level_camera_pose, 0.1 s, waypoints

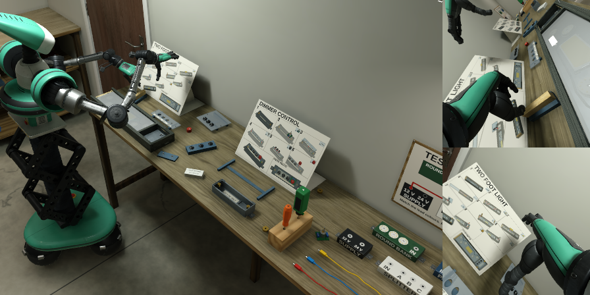R -272 1070 1992, 27 94 21, 42 -32 85, 96, tips 15 -36 106, 21 129 107, 4 130 108, -13 131 104, -30 123 86. L -472 1243 2139, 34 94 10, -81 23 54, 20, tips 15 -22 124, 15 -71 125, 6 -44 74, -10 -40 66, -21 -39 60. Base. Camera 2232, 1 62 78, 100 -2 0
R432768748527594521542468585096t500500500i500500500m500500500r500500500l500500500 L382811785534594510419523554020t500500500i500500500m500500500r500500500l500500500 B500500500

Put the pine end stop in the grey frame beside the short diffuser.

R432767748528594521542468585096r500500501l499502498 L382811785531595509418522554020l501500499
